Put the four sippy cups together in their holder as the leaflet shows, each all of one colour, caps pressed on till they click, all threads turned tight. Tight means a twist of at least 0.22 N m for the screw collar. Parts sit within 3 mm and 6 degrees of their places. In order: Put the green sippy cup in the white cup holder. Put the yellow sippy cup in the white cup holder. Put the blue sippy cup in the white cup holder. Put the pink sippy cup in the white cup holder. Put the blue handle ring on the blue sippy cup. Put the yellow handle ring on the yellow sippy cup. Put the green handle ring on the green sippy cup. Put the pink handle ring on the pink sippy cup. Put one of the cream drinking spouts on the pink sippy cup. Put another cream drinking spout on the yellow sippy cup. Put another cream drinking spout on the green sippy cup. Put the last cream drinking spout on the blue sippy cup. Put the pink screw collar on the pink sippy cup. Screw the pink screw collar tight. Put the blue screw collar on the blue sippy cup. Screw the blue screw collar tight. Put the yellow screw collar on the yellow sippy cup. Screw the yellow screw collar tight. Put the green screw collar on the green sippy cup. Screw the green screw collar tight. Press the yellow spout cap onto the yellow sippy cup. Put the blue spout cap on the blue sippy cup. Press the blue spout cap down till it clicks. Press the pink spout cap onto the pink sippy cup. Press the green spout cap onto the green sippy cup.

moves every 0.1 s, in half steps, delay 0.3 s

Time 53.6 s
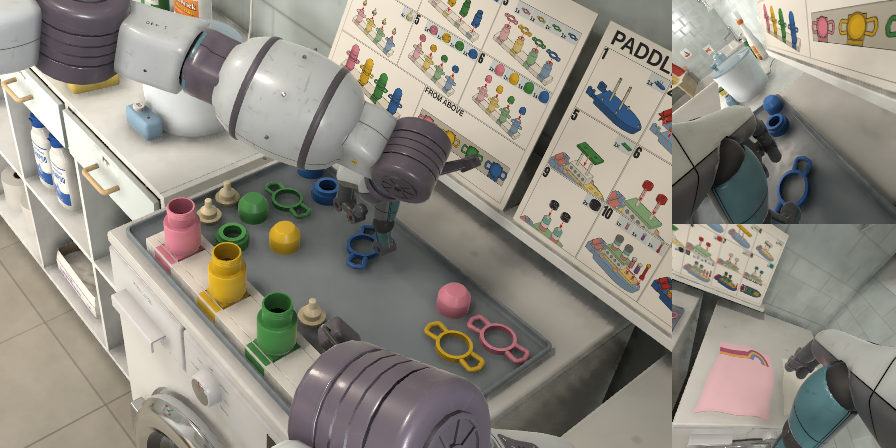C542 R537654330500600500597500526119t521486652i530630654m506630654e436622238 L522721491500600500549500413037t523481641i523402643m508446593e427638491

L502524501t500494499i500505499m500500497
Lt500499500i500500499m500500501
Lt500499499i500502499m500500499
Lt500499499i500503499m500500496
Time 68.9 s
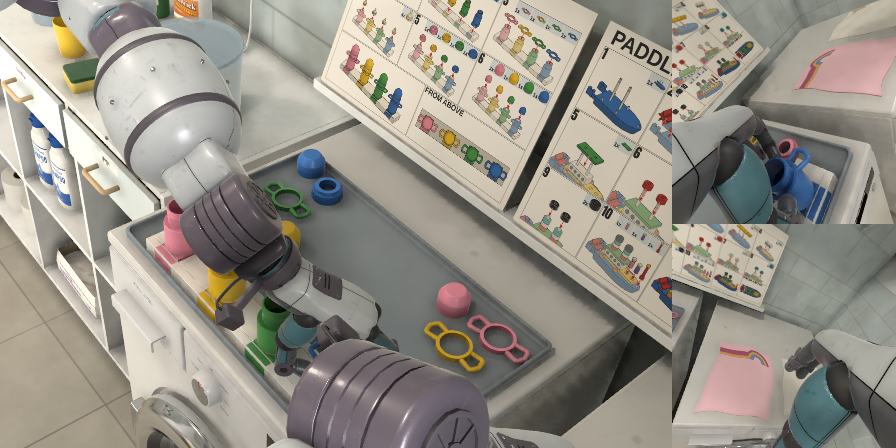C542 R537654331500600500597500525119t521486652i530630654m506630654e436622238 L509710415501600500400501493027t524475634i525409635m509446583e418623506

hold
hold
hold
Lt500499500i500501500
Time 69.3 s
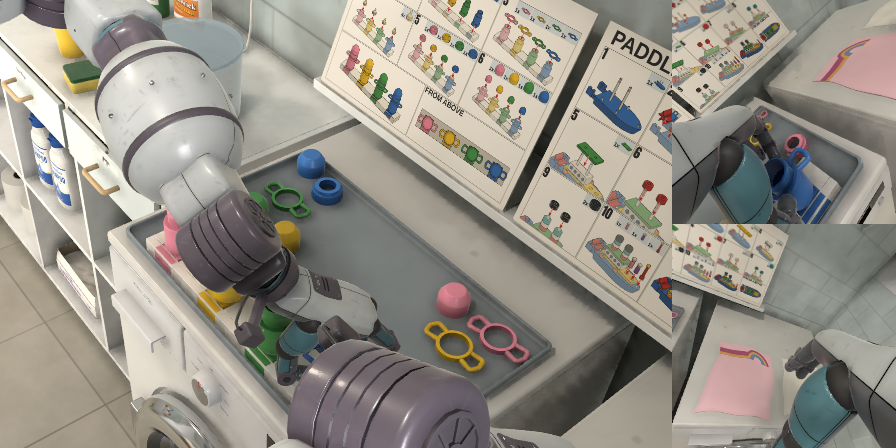C542 R537654330500600500597500526119t521486652i530630654m506630654e436622238 L509710415501600500404501473028t524475634i525409635m509446583e421625502

L500500500t500501500i500501500
Li500499500
Lt500501500
Lt500501500i500499501
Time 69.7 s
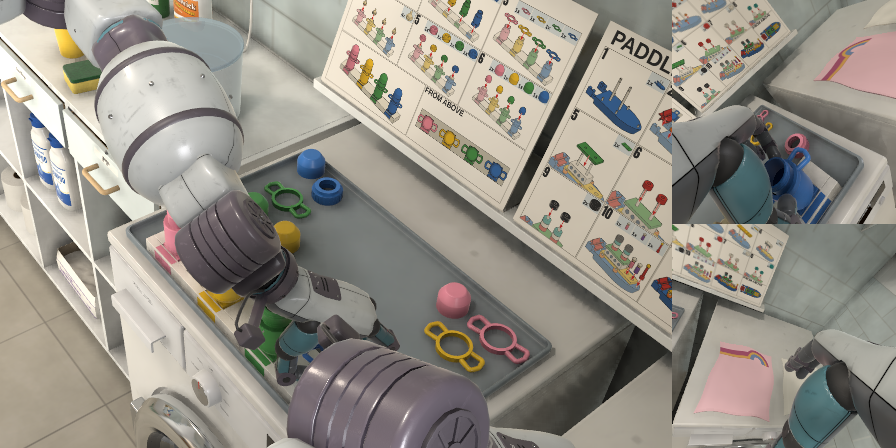C542 R537654331500600500597500526119t521486652i530630654m506630654e436622238 L509710415500600501404501473028t524476634i525408635m509446583e421625502

L500496500t500502501i500499502
L502476501t499505507i499498507m500500501
L507452504500498500500t498504507i498495508m500500505
L522436514500496500500t496502505i498496505m500500507e501460503
